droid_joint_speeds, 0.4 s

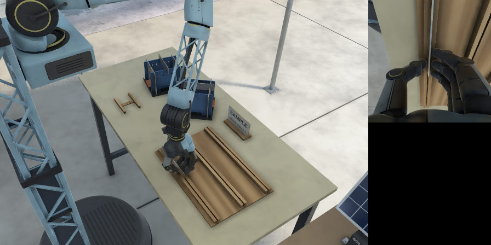R joints 14 81 -26 121 -50 -35 29, 372 -280 898, 5 0 -100, 100 -4 5, 11, tips 0 -19 176, 30 15 178, 0 15 178, -30 15 178. Torso joints 896. Camera -106 -1020 1940, 41 61 -67, 83 -56 0

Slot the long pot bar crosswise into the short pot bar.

[0.00, 0.03, 0.01, -0.02, 0.01, 0.00, 0.00, 1.00, 0.000, 0.013, -0.001, 0.000, -0.013, 0.000, 0.000, -0.014, 0.000, 0.000, -0.014, 0.000, 0.000]
